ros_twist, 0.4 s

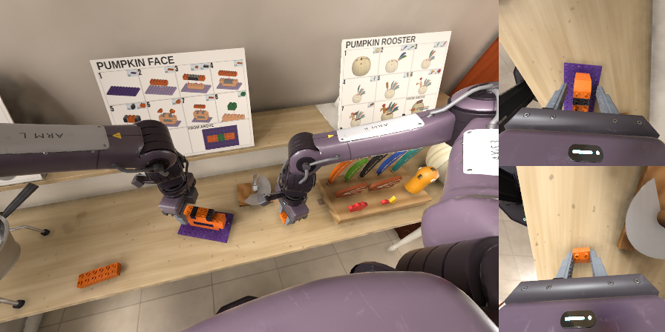R 356 -238 19, 0 0 -100, 100 3 0, 30. L 447 49 81, 0 0 -100, 87 -50 0, 56. Base. Camera 128 -28 608, 61 -22 -76, -34 -94 0

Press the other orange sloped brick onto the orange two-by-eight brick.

right_twist: {linear: {x: 0.000, y: 0.001, z: 0.027}, angular: {x: 0.00, y: 0.00, z: -0.01}}
right_gripper: {position: 0.000}
left_twist: {linear: {x: 0.001, y: 0.003, z: 0.024}, angular: {x: 0.00, y: 0.00, z: 0.00}}
left_gripper: {position: 0.056}
cmd_vel: {linear: {x: 0.000, y: 0.000}, angular: {z: 0.000}}
